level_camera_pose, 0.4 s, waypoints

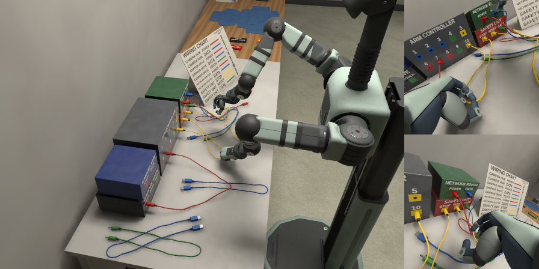R 52 934 1266, -40 91 -11, -27 0 96, 12, tips 14 22 90, 14 57 92, 5 37 62, -9 34 55. L 107 1053 1081, 9 92 39, 98 0 -22, 0, tips 14 -32 90, 17 -43 92, 5 -36 55, -8 -34 49. Base. Camera 1867, -1 65 76, 100 1 0
R513734567460591489473500596012t500500500i500500500m500500500r500500500 L527763520509592539598500478000t500500500i500500500m500500500r500500500 B500500500

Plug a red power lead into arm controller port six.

R513734566460591489473500596012r500500499 L527761520509592539598499479000t501496498i501504498m500500501r500499500
